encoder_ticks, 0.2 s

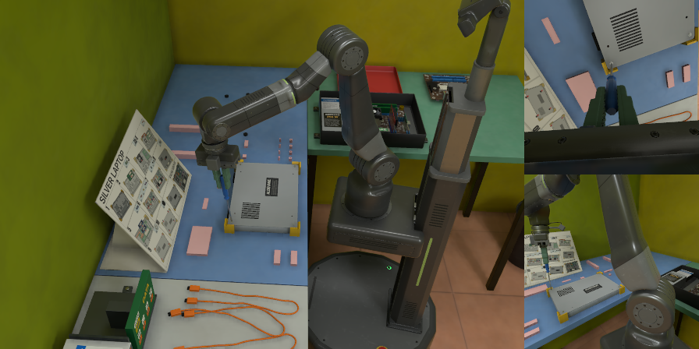R joints -37 28 76 7 81 -51, 463 257 172, -13 4 -99, -99 5 14, 13. Torso joints 373. Base. Camera 95 1314 1151, 18 -74 -65, -97 -24 0
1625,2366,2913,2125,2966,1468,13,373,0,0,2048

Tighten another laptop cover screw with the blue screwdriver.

1627,2367,2913,2127,2964,1776,4,373,0,0,2048
